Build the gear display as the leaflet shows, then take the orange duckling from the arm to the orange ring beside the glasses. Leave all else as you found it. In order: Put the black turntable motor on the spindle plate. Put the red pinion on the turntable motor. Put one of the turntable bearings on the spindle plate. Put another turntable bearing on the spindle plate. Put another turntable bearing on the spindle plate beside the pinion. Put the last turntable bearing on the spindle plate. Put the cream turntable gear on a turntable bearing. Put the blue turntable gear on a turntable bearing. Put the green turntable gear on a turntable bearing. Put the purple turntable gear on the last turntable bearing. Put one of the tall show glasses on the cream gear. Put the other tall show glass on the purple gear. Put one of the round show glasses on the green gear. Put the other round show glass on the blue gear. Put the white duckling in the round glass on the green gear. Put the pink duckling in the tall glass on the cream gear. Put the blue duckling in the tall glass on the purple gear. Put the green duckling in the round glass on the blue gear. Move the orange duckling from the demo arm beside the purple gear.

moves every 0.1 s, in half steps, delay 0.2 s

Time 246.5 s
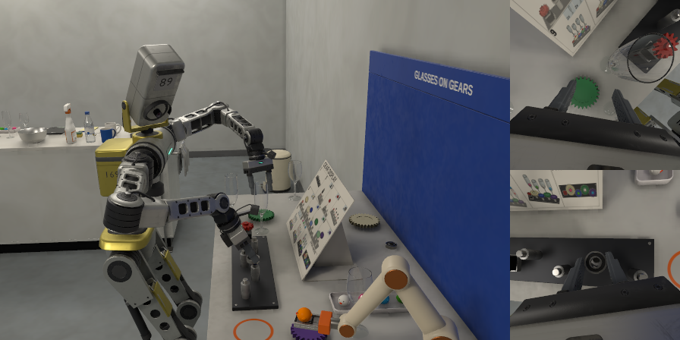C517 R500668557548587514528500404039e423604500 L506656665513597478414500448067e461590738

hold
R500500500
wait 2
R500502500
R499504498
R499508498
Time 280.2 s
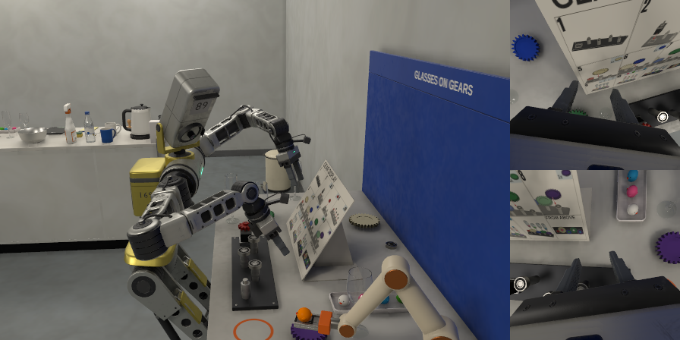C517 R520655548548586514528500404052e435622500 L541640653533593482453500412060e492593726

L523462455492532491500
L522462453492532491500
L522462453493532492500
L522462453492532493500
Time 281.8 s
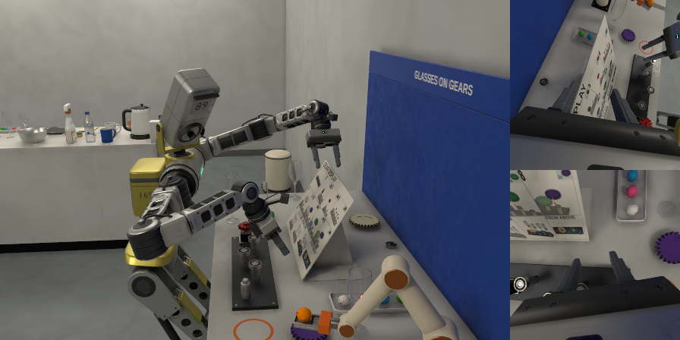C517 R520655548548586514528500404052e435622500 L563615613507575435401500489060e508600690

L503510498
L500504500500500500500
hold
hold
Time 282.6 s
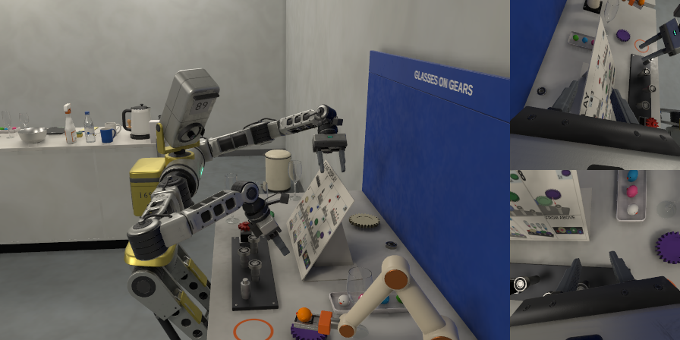C517 R520655548548586514528500404052e435622500 L565618612504574433400500494060e508602688

L497542511
L492538507
L486528503500500500495
L478510501
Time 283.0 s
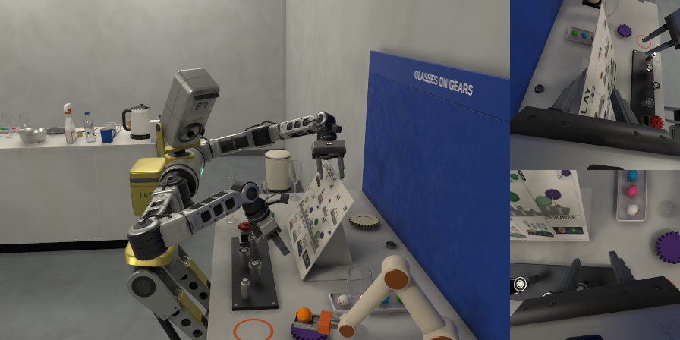C517 R520655548548586514528500404052e435622500 L564626613503574433400500495060e509607693

L469496499500500500485
L461486497
L455480498e492486530
L451478498e491480528
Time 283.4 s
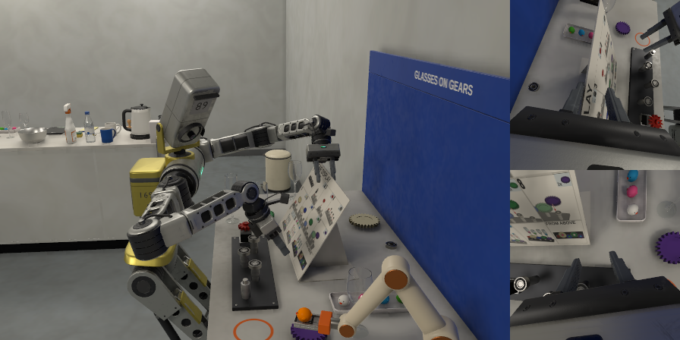C517 R520655548548586514528500404052e435622500 L558626613504574433400501495040e508607699

L448478498500500500478
L448480498
L448482498
L451486498
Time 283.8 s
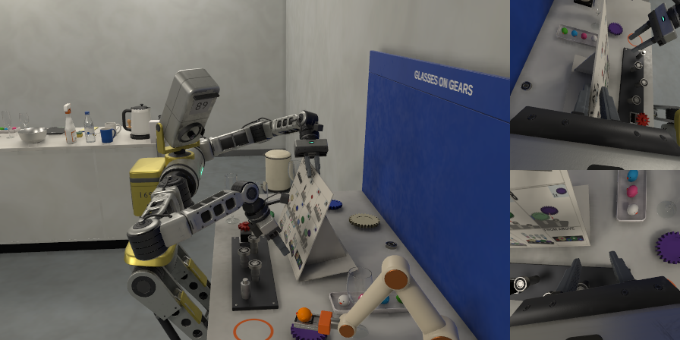C517 R520655548548586514528500404052e435622500 L547621613504574433400501495018e506603706

L452490497501502502491
L455494498
L461496500
L472498500
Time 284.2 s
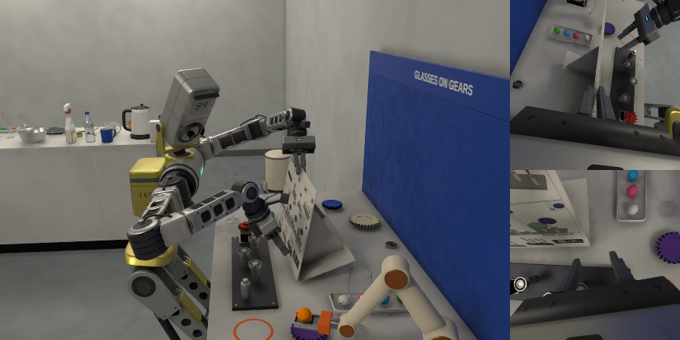C517 R520655548548586514528500404052e435622500 L536619612503575433400500495008e504601710

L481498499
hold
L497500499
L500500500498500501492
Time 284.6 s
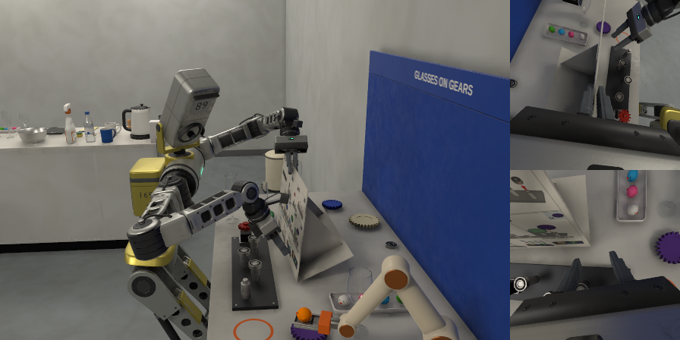C517 R520655548548586514528500404052e435622500 L532618612503575433400500495008e503601711

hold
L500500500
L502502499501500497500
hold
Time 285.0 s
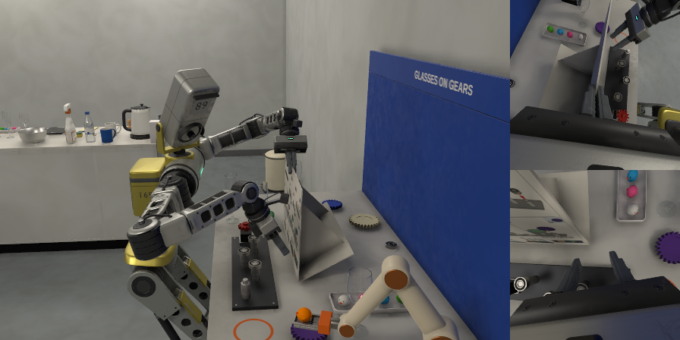C517 R520655548548586514528500404052e435622500 L531618612503574433400499495003e503601712

L500500500
hold
hold
L502488499
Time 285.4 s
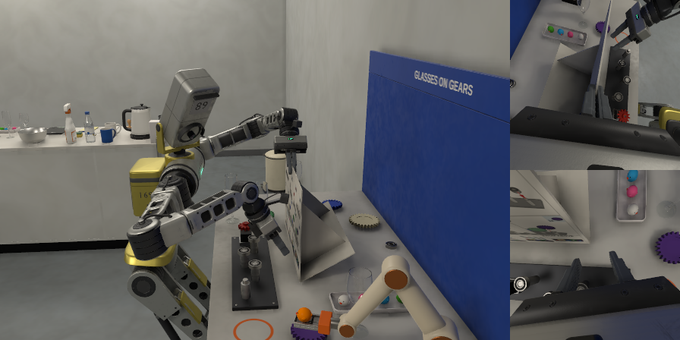C517 R520655548548586514528500404052e435622500 L531619612503574433400499496003e503601711

L501476502499498498500
L500460507499494498500
R501500502499500498514 L499452519499490498500
R514504508 L499456538498482497500
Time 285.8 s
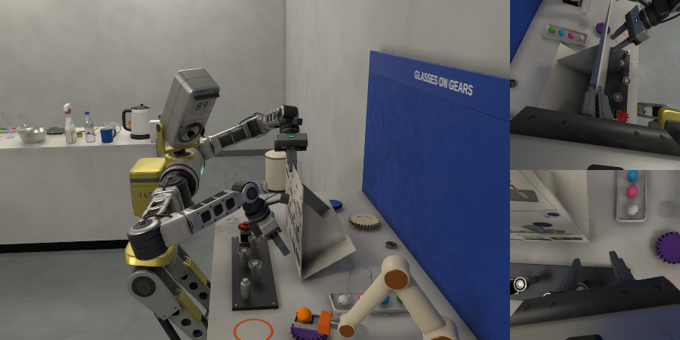C517 R520655548548586514528500404052e435622500 L532614613504575434400500493003e503599711

R530506520500500496500 L494470554498472497500
R553510536502500492500 L491482565497468499500
R572514549503500489500 L487490570498466501500e455484563
R585518555504500486500 L485496571500464500500e450484561
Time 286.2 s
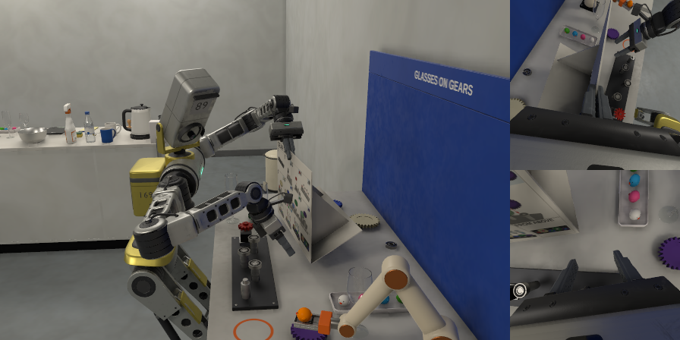C517 R527656552551585514528499404066e442620500 L530607623518574435403501474003e496595721

R588516558505500485500 L483498572500464500500e449490557
R589516559505500485500 L481498571499466498500e449494552
R590518561504500486500e589492530 L480498569499466498500
R590518561503500485500 L475498565500466500500
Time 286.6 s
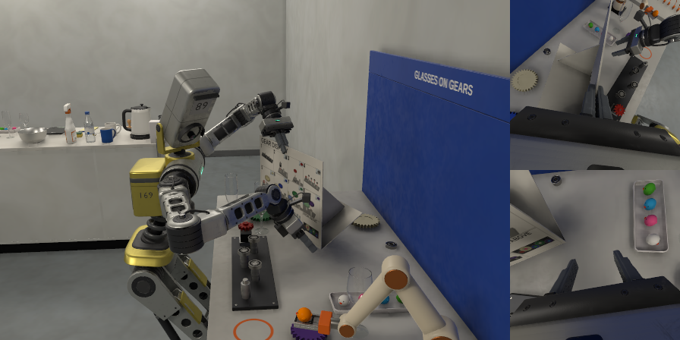C517 R546660565559579517528500404066e462619504 L527607639535574442414500448003e485592734

R591514558504500484500 L474496559500470500500
R588516558505500485500 L478496542500478500500
R589516559505500485500 L484498528500484500500
R591516558503500485500
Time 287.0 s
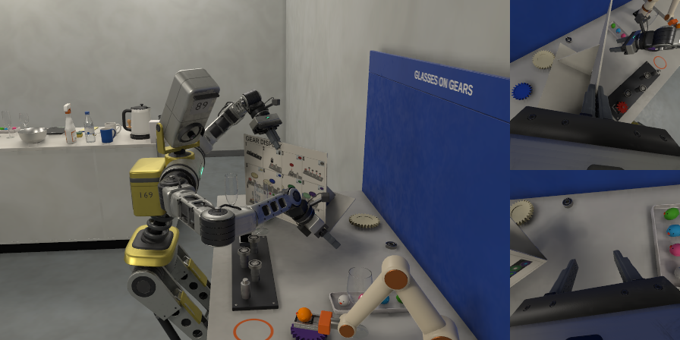C517 R565664578567572519528500404066e481620514 L521606652547574452428500430003e475592742

R591516558503500485500 L498498504
R591516558504500484500e560518565
R591516558505500485500 L500498500
R591516558505500485500
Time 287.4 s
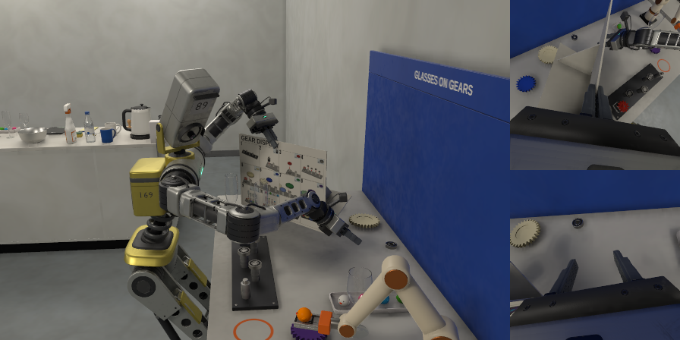C517 R585668591574564521528499404066e496624527 L520606653548574453431500428003e474592743

R588516558503500485500
R585516555503500485500
R580512551504500486500
R560510537503502489500
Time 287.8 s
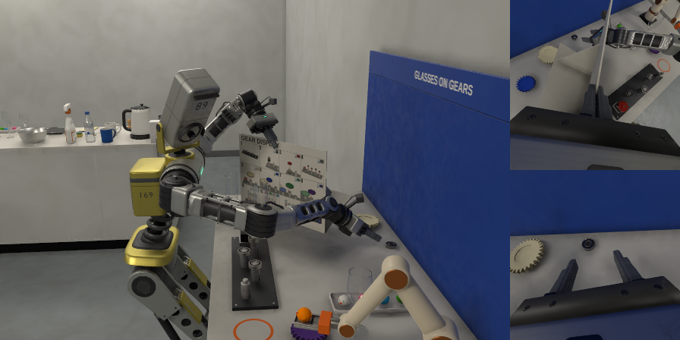C517 R605672604580555523529499404066e506630545 L520606653548574453431500428003e474592743

R539506524502502492500
R519502510
hold
hold
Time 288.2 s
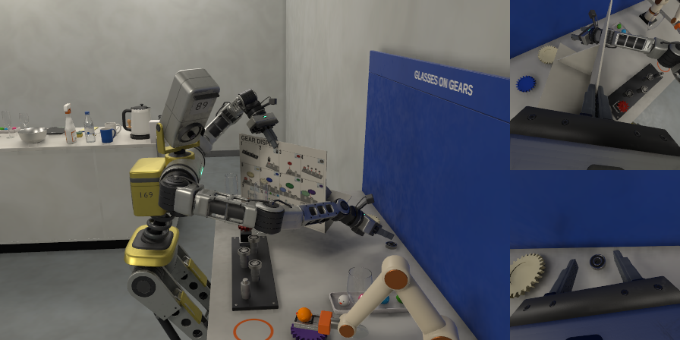C517 R614674610583550524528499404066e510634557 L520606653548574453431500428003e474592743

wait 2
R505508501
R513520502
R520534507501498502500
R523542508
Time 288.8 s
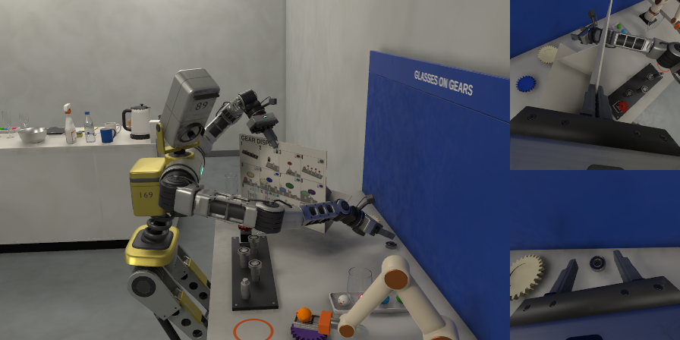C517 R615675610583550524528499404066e510635559 L520606653548574453431500428003e474592743

R520538507
R517532506
R511522503
R507512500
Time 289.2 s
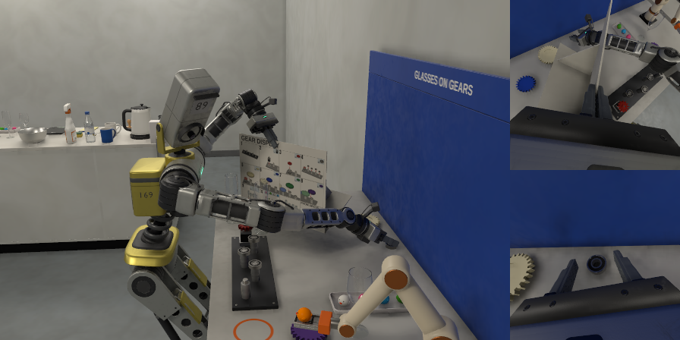C517 R620683612583550525529500404066e511638570 L520606653548574453431500428003e474592743

hold
R501502502
hold
R500500500500500500460
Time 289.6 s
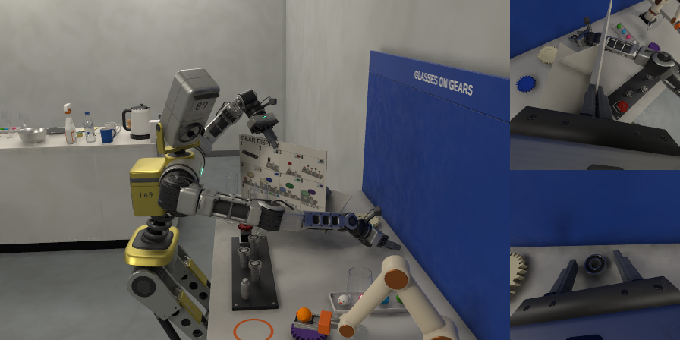C517 R621685612583550525529500404066e510639573 L520606653548574453431500428003e474592743

R499500498500502500460
R499500498500502500460
R500500500500500500490
R500500500500500500490
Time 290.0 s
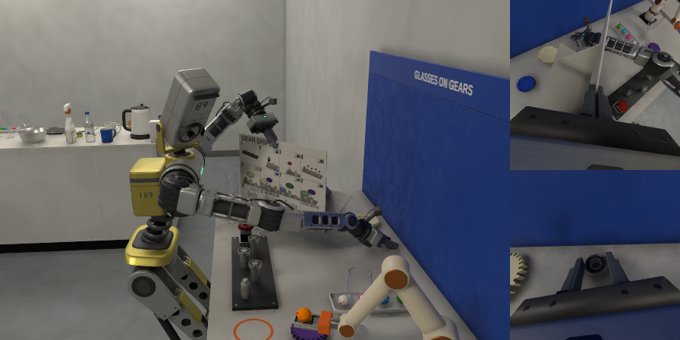C517 R621686612583550524528500404039e510639573 L520606653548574453431500428003e474592743

R500500500500500500490
hold
hold
hold
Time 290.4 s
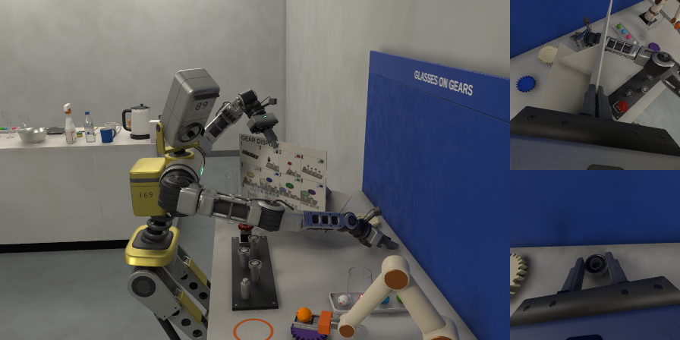C517 R621686612583550524528500404039e510639573 L520606653548574453431500428003e474592743

hold
R497490499
R491480496e503482468
R477468488500498500500
R459462477500496500500
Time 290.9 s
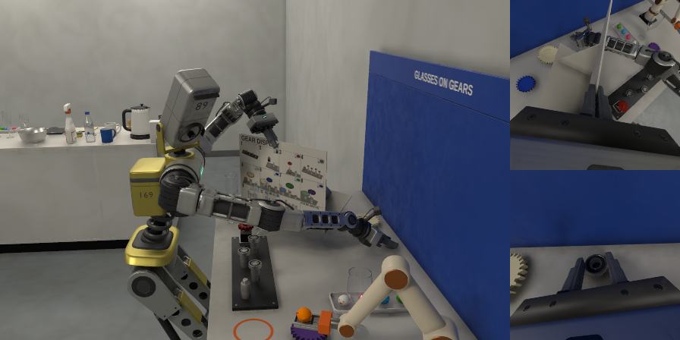C517 R620684612583550524528500404039e511638570 L520606653548574453431500428003e474592743

R441464465502494499500
R426470455502494499500
R418474450500494500500
R417476448501494502500e449482398
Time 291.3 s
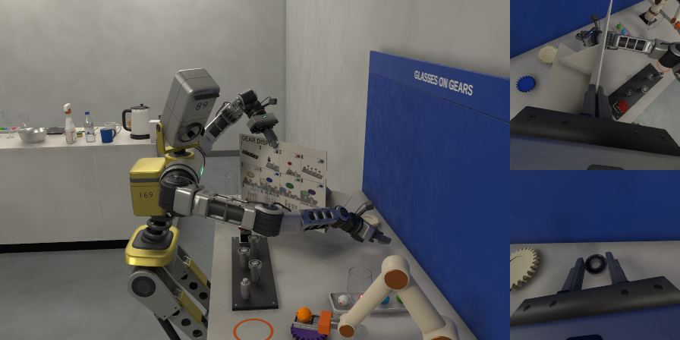C517 R608676604582550527531500405039e506634547 L520606653548574453430500428003e474592743

R417476448501492502500e445478407
R417476448500492500500e440480415
R416476446500494500500
R418476446500494500500 L500498500
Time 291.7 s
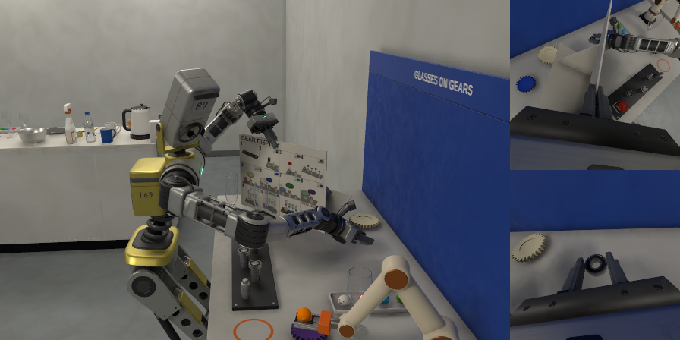C517 R590671593581550531536500407039e494631527 L520607653548574453431500428003e474592743

R419474447500492500500 L504498491501504497500
R417476448500492500500 L510498481502510499500
R417478448500492500500 L517498465502520499500
R417476448500492500500e410470452 L522498453500528500500
